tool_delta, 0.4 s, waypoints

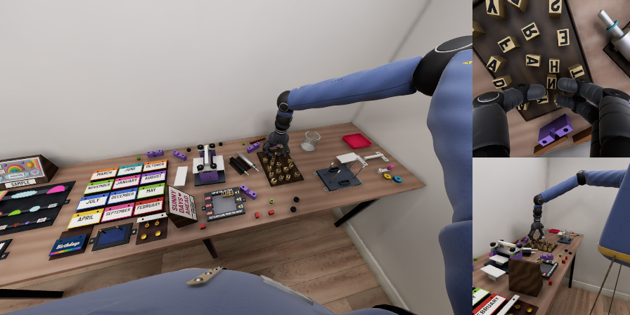R 231 707 656, 0 100 0, -96 0 27, 17, tips 0 -21 159, 15 19 160, -15 19 161. Base. Camera 761, 0 75 67, 100 0 0

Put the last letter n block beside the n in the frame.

R500501526500500499501t500500500i500500500m500501500
